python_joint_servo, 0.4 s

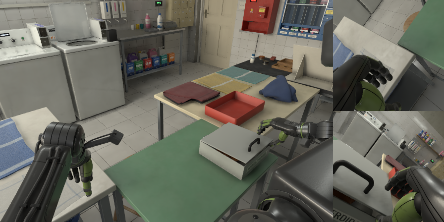R joints 121 110 -141 140 -165 31 -122, 391 -323 923, 47 8 -88, 87 14 48, 49, tips 14 15 125, 21 78 125, 4 79 125, -12 78 121, -28 81 109. L joints 80 81 -67 111 83 -75 19, 439 378 1001, -13 3 -99, -97 18 13, 44, tips 15 -17 125, 21 -76 126, 4 -76 125, -13 -77 122, -28 -78 109. Torso joints 388. Base. Camera -39 409 1468, 75 -44 -49, -51 -86 0
right.servo_j([2.110, 1.923, -2.469, 2.442, -2.873, 0.548, -2.126])
right.gripper.move(0.049)
right.move_thumb(0.014, 0.015, 0.125)
right.move_index(0.021, 0.078, 0.125)
right.move_middle(0.004, 0.079, 0.125)
right.move_ring(-0.012, 0.078, 0.121)
right.move_little(-0.028, 0.081, 0.109)
left.servo_j([1.400, 1.416, -1.174, 1.936, 1.452, -1.310, 0.335])
left.gripper.move(0.044)
left.move_thumb(0.015, -0.017, 0.125)
left.move_index(0.021, -0.076, 0.126)
left.move_middle(0.004, -0.076, 0.125)
left.move_ring(-0.013, -0.077, 0.122)
left.move_little(-0.028, -0.078, 0.109)
torso.move(0.388)
base.move(0.000, 0.000, 0.000)

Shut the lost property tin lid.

right.servo_j([2.105, 1.987, -2.468, 2.457, -2.838, 0.534, -2.207])
right.gripper.move(0.047)
right.move_thumb(0.016, 0.015, 0.124)
right.move_index(0.021, 0.079, 0.125)
right.move_little(-0.027, 0.080, 0.109)
left.servo_j([1.399, 1.416, -1.175, 1.936, 1.452, -1.309, 0.335])
left.move_middle(0.004, -0.077, 0.125)
left.move_little(-0.028, -0.079, 0.109)
